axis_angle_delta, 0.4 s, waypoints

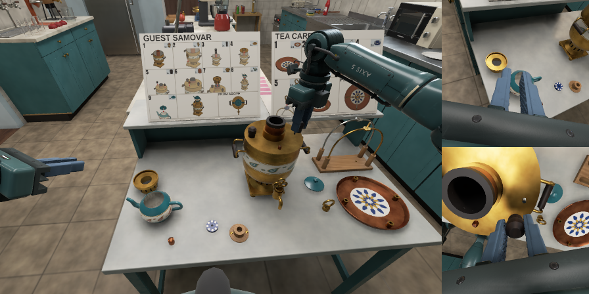R 589 -240 1021, -3 1 -100, 53 -85 -3, 24. L 423 294 1048, 72 -38 -58, -46 -89 0, 14. Base. Camera 114 -3 1348, 76 -2 -65, -3 -100 0

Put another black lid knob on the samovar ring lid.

right position: 1.1 -0.3 -0.2; rotation: -0.25 -0.72 0.65 1.0; gripper: 1.4
left position: 0.0 0.0 0.1; rotation: 0.00 -0.79 -0.62 0.6
base: 0.0 0.0 0.0
